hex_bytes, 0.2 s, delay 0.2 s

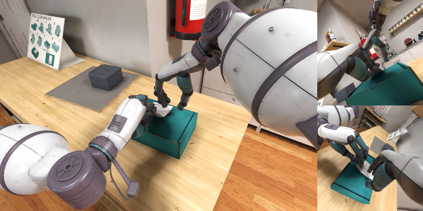R 34 318 415, 1 100 0, -88 1 47, 30, tips 21 33 153, 30 83 155, 6 83 154. L -39 328 378, 34 55 76, -24 83 -50, 0, tips 22 -48 153, 30 -65 154, 6 -64 154. Base. Camera 441, -2 62 79, 100 3 0

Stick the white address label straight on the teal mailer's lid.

7FB86A8A1800800800BFA8008008008008008008008008008038047FA800800800FFF800800800800800800800800800800800800
